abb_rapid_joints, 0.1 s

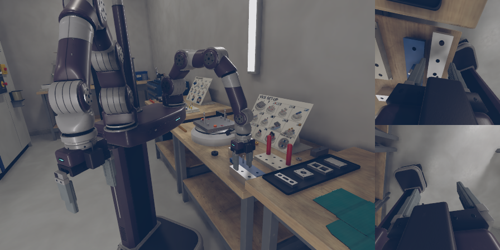R joints 54 17 19 107 0 37 -54, 269 -480 254, 0 0 -100, 0 -100 0, 94. L joints -12 40 37 80 0 22 -26, 453 107 71, 0 0 -100, -62 -79 0, 59. Torso joints 729. Base. Camera 685 -720 537, -50 81 -30, 86 50 -6
T_ROB_R: MoveAbsJ [54.4,16.5,19.2,107.0,0.0,37.3,-54.4], vmax, fine, tool0;
T_ROB_R: g_MoveTo 94.0;
T_ROB_L: MoveAbsJ [-11.7,40.4,37.4,79.9,-0.3,22.3,-26.2], vmax, fine, tool0;
T_ROB_L: g_MoveTo 58.6;
Set_torso [728.6];
Set_base [0.0,0.0,0.0];

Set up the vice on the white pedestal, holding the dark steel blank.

T_ROB_L: MoveAbsJ [-11.7,42.1,37.9,79.0,0.4,20.4,-26.9], vmax, fine, tool0;
